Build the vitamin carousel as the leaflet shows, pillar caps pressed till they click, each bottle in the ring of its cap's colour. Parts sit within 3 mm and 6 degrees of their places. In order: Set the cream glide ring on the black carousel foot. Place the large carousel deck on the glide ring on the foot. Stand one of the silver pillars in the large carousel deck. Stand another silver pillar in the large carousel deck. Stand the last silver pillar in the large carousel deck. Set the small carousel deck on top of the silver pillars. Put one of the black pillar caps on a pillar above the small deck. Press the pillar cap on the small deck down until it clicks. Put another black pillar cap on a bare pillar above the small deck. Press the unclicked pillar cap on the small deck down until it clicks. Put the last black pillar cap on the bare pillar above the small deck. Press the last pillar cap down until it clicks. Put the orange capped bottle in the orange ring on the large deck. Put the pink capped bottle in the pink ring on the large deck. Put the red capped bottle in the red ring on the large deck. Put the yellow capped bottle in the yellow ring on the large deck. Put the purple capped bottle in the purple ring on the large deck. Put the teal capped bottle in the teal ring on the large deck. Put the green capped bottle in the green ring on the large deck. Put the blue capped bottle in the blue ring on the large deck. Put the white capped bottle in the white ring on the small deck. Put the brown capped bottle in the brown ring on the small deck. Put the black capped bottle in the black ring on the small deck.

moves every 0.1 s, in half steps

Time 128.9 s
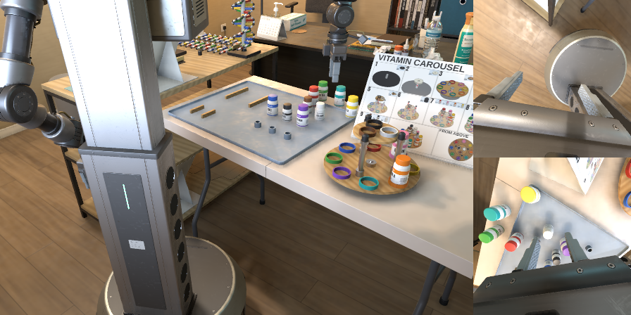C531 R582619586499600500497500400049e588524532 L374699535504600508595499469110e354590479

R473500619500492500500e456506612
R476506618501494498500e448508612
R477522614501494498500
R479538609501494498500
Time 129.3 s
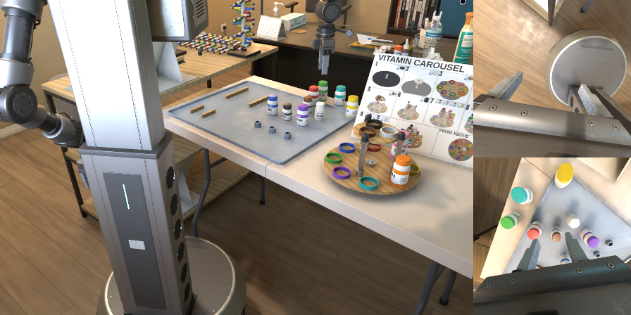C531 R577620609500600500502500400049e578526554 L374699536504600508595498470110e354590478

R482562583500494500500
R488576559502494501500
R495570530
R498550512
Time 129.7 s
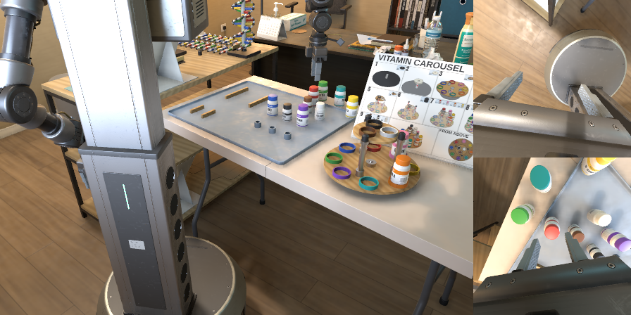C531 R574633622499600500505500400049e565534569 L374699536504600507595498470110e354590478

R502524501501500498500
hold
hold
hold
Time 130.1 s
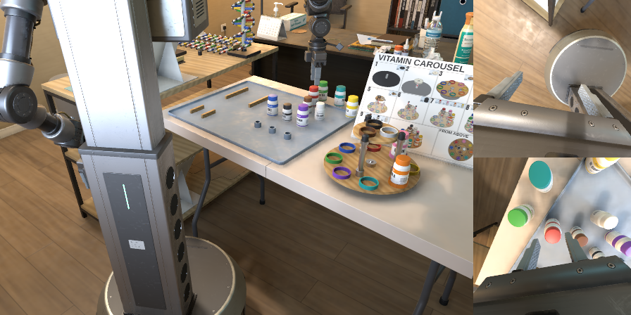C531 R574636622500600500505500400049e564536570 L374699535504600508595498469110e354590478

R500508500
R498518499
R497532497
R496538499
